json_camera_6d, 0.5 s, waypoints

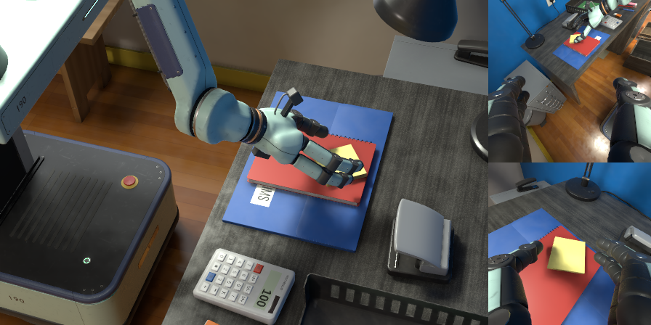R 159 -22 1353, 79 21 58, 36 61 -70, 96, tips 0 -60 177, 15 58 178, -15 59 178. L -42 -477 1482, 45 89 7, -87 46 -17, 152, tips 0 92 177, 15 -91 178, -15 -91 178. Camera 1073, -4 -66 -75
{"right": {"position": [0.159, -0.022, 1.353], "rotation": [0.500, -0.762, -0.411, 0.357, 0.614, -0.704], "gripper": 0.096, "thumb": [0.000, -0.060, 0.177], "index": [0.015, 0.058, 0.178], "middle": [-0.015, 0.059, 0.178]}, "left": {"position": [-0.042, -0.477, 1.482], "rotation": [0.180, -0.015, -0.984, -0.872, 0.460, -0.166], "gripper": 0.152, "thumb": [0.000, 0.092, 0.177], "index": [0.015, -0.091, 0.178], "middle": [-0.015, -0.091, 0.178]}}

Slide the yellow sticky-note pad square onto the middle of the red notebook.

{"right": {"position": [0.169, -0.007, 1.374], "rotation": [0.494, -0.761, -0.421, 0.358, 0.619, -0.699], "gripper": 0.097, "thumb": [0.000, -0.060, 0.177], "index": [0.015, 0.059, 0.178], "middle": [-0.015, 0.059, 0.178]}, "left": {"position": [-0.041, -0.477, 1.482], "rotation": [0.180, -0.015, -0.984, -0.872, 0.459, -0.167], "gripper": 0.152, "thumb": [0.000, 0.092, 0.177], "index": [0.015, -0.091, 0.178], "middle": [-0.015, -0.091, 0.178]}}
